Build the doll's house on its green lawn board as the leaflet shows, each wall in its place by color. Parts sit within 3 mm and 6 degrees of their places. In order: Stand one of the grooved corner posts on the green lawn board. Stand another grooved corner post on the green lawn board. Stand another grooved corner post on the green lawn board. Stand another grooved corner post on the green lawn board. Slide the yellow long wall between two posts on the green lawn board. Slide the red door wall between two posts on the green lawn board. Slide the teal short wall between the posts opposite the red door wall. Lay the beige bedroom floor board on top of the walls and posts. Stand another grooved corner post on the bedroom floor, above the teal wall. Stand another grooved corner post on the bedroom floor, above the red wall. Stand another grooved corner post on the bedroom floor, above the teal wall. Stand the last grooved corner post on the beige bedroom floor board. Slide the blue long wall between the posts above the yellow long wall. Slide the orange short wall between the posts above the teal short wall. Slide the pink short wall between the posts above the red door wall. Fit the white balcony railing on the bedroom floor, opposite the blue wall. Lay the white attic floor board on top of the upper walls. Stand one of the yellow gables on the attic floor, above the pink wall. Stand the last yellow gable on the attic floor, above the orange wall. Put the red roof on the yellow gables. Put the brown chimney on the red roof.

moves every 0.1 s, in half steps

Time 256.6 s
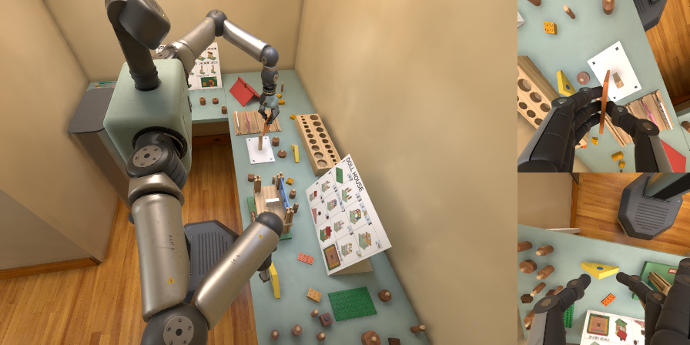C551 R502707321500600500459500591037t500471645i523602629m500526647r477601631e466612263 L516694498502600497411503545000t500510644i523492647m500492646r477492646e458599540

L519466395498526499500e570454453
L522464394498526499500e570460448
L522462394498526499500e567466445
L519462395499526497500
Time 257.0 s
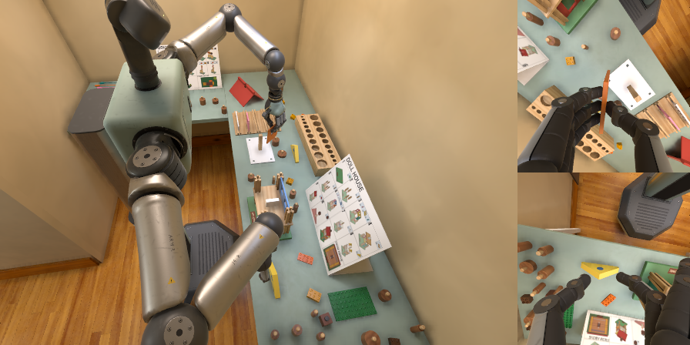C551 R502707321500600500459500591037t500471645i523602629m500526647r477601631e466612263 L521686474502600496421504561000t500510644i523492647m500492646r477492646e473591528

L519464395499526497500
L519464395498524499500e557454423
L521464395498522499500e552448416
L521462395499524497500e547462416
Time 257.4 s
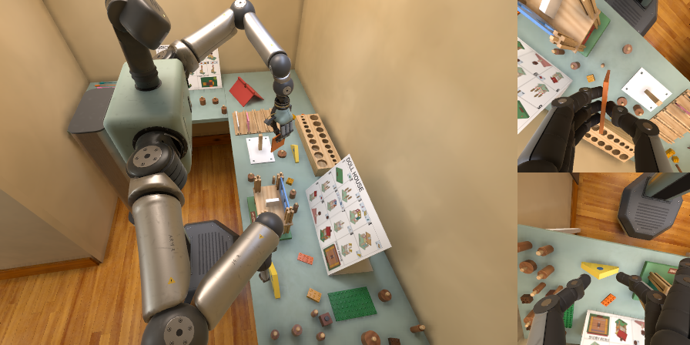C551 R502707321500600500459500591037t500471645i523603629m500526647r477601631e466612263 L527678450502600495434505575000t500510644i523492647m500492646r477492646e486581512

L520464397499522497500e544478419
L521462395499522497500e541480415
L518464403498520499500e534482416
L517468409498516499500e526482419
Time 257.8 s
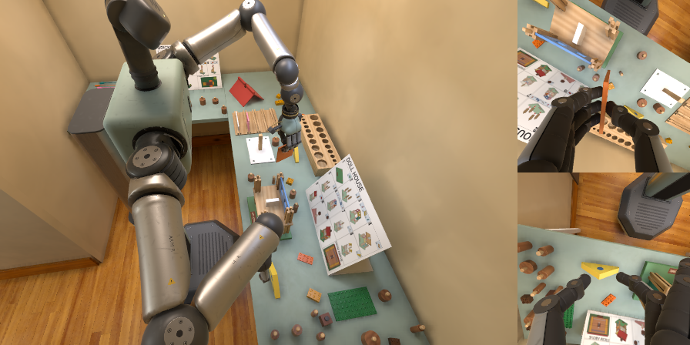C551 R502707321500600500459500591037t500471645i523602629m500526647r477601631e466612263 L532671427502600494447506585000t500510644i523492647m500492646r477492646e495577493

L515472419499514497500
L511476432499512497500
L510478445498508499500
L508482458498506499500
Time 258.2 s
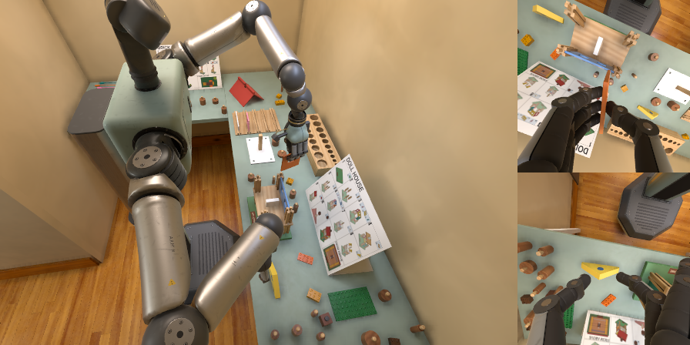C551 R502708321500600500459500591037t500471645i523602629m500526647r477601631e466612263 L535665411503600493455507589000t500509644i523492647m500492646r477492646e498574479

L505488469499506497500
L502492481
L500494491
hold
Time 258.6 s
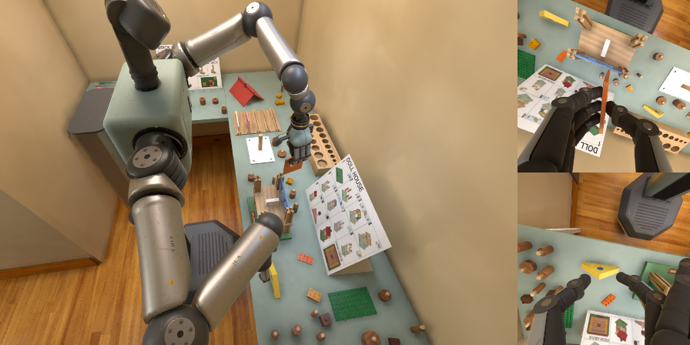C551 R502707321500600500459500591037t500471645i523603629m500526647r477601631e466612263 L537664406503600493457508590000t500509644i523492647m500492646r477492646e499573474

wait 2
Lt500477487m500515493r500515493
hold
L496498505
hold
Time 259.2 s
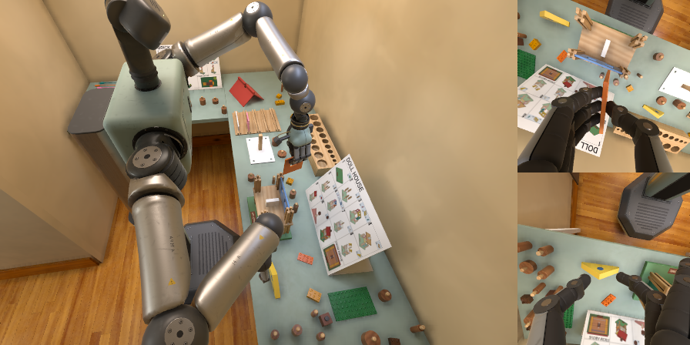C551 R502707321500600500459500591037t500471645i523602629m500526647r477601631e466612263 L536664406503600493457508590000t500510644i523492647m500492646r477492646e499573475

hold
hold
B499500495
B495500482
B489499465
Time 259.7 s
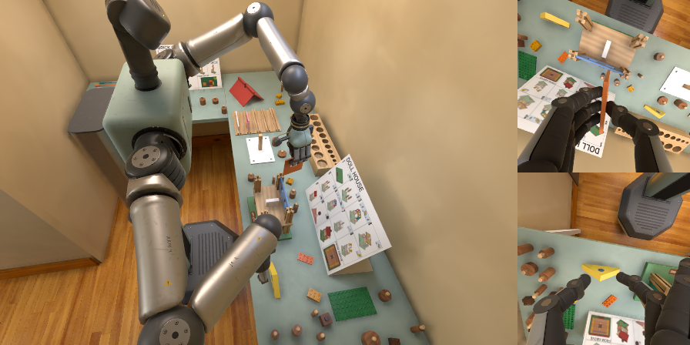C551 R500708319500600500461500592037t500471645i523602629m500526647r477601631e462612261 L536664404503600493459508591000t500510644i523492647m500492646r477492646e499573473

B484499450
L490496498 B481499441
B481500440
B484500446
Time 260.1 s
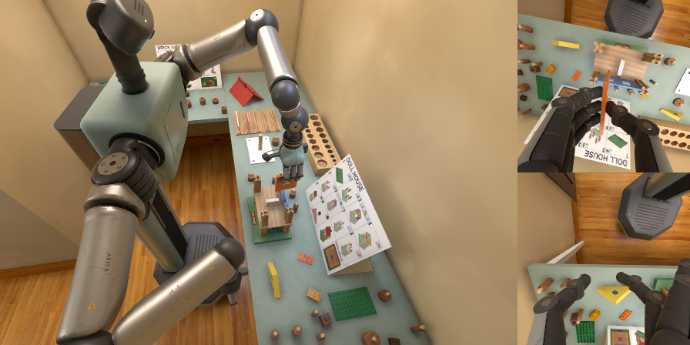C551 R477708304500600500477500597037t500471645i523602629m500526647r477601631e431612254 L526663381502600493475508597000t500510644i523492647m500492646r477492646e503573456

B488500460
B493499477
hold
hold
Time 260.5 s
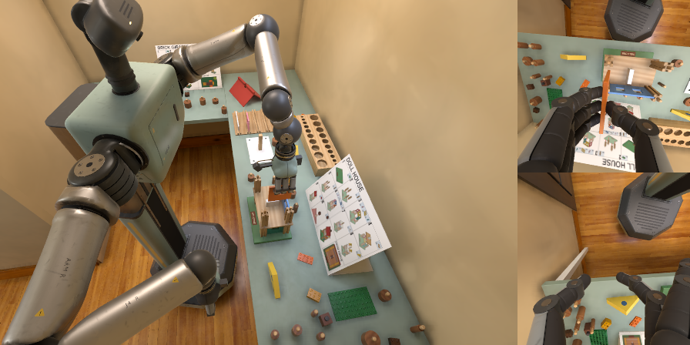C551 R466707299500600500485500599037t500471645i523602629m500526647r477601631e417612252 L521664373502600492483508598000t500510644i523492647m500492646r477492646e503574448

hold
hold
hold
hold
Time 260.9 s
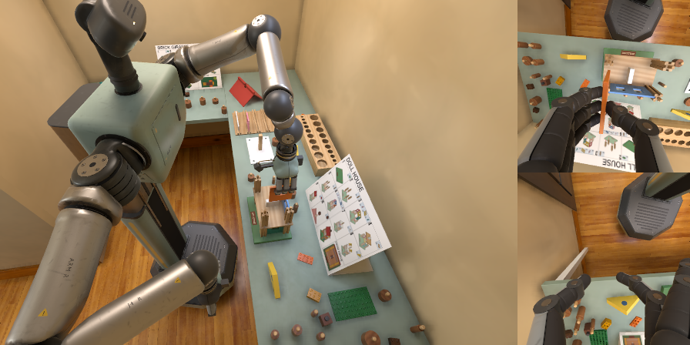C551 R466707299500600500485500599037t500471645i523602629m500526647r477601631e416612252 L522664373502600492483508598000t500510644i523492647m500492646r477492646e504573448

hold
hold
L499522504
L497542504
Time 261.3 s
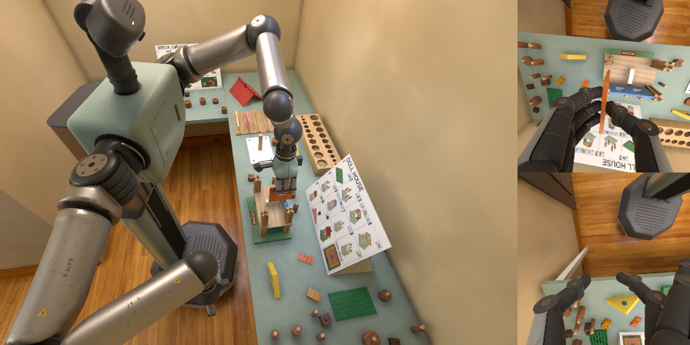C551 R466707299500600500485500599037t500471645i523602629m500526647r477601631e416612252 L522666373501600492483508598000t500510644i523492647m500492646r477492646e504574448

L497544504
L497536504
L497526504
L497516504
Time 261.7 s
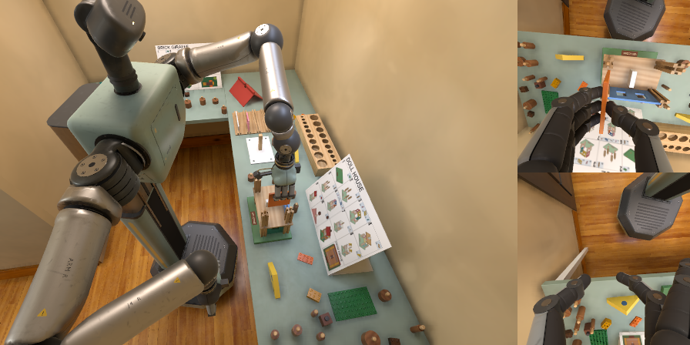C551 R466707299500600500485500599037t500471645i523602629m500526647r477601631e416612252 L522674373501600492483508598000t500510644i523492647m500492646r477492646e506580448

hold
hold
hold
L498514502496502499500
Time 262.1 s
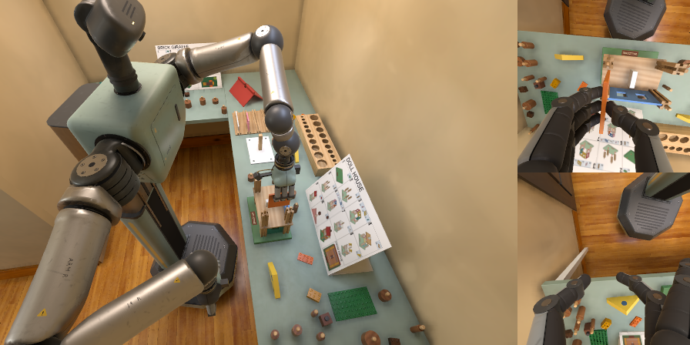C551 R466707299500600500485500599037t500471645i523602629m500526647r477601631e416612252 L522675373502600492483508598000t500510644i523492647m500492646r477492646e506580448

L496528499494502499500
L496530501496502499500
L498524502
L498516502498500500500
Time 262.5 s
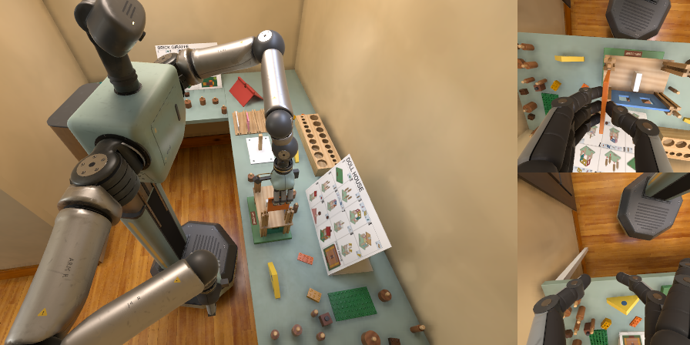C551 R466707299500600500485500599037t500471645i523602629m500526647r477601631e416612252 L522681373502599490484510598000t500510644i523492647m500492646r477492646e508584449

L498506502
hold
L498500502t500478488i500516492
hold
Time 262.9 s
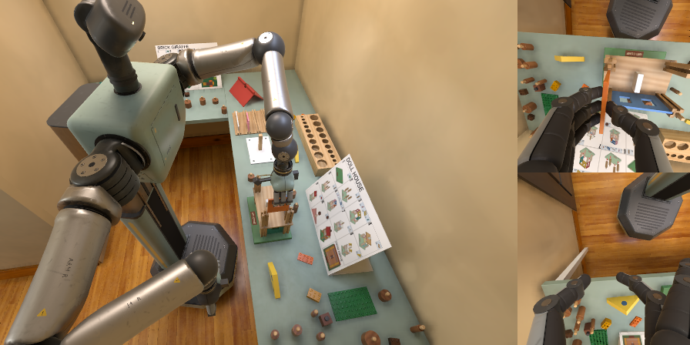C551 R466707299500600500485500599037t500471645i523602629m500526647r477601631e416612252 L522682372502599489484511598000t500510644i523492647m500492646r477492646e508585449

hold
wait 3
L497500504
L497504504
L497508504
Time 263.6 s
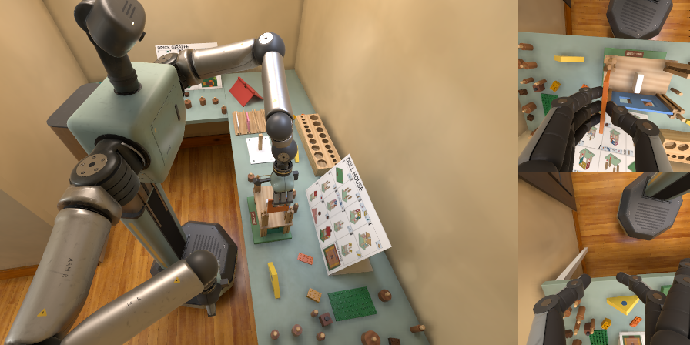C551 R466707299500600500485500599037t500471645i523603629m500526647r477601631e416612252 L522683372502599489484511598000t500510644i523492646m500492646r477492646e508586449

L497508504e499500492
L498506502
L498504502
L497504504
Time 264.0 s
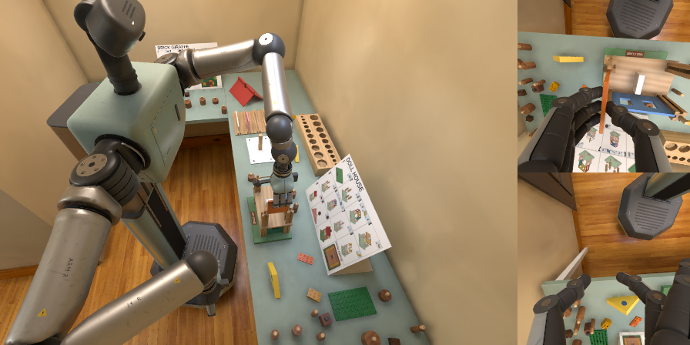C551 R466707299500600500485500599037t500471645i523602629m500526647r477601631e416612252 L522685372502599489484511598000t500510644i523492646m500492646r477492646e508586449

hold
hold
hold
L498516502
L498534502
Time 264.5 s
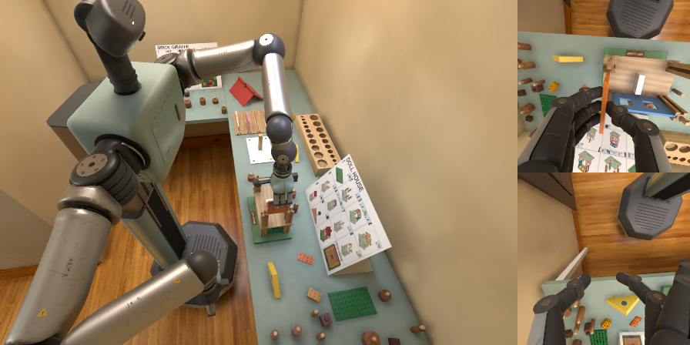C551 R466707299500600500485500599037t500471645i523603629m500526647r477601631e416612252 L522687373502599489484511598000t500510644i523492646m500492646r477492646e509587448

L498548502
L500554502
L497554504
L497544504
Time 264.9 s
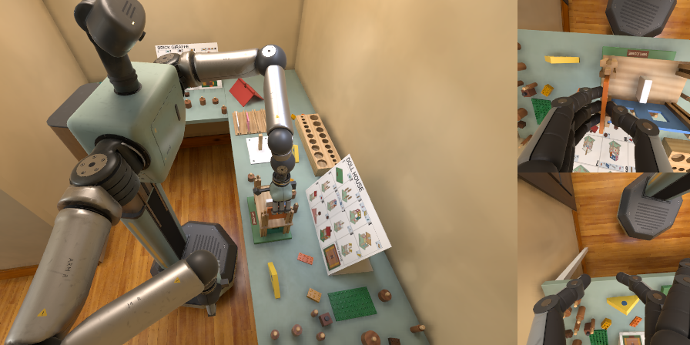C551 R466707299500600500485500599037t500471645i523602629m500526647r477601631e416612252 L522698373502599489484511598000t500510644i523492646m500492646r477492646e510594447

L498534502
L498526502
L497514504
Le499498494
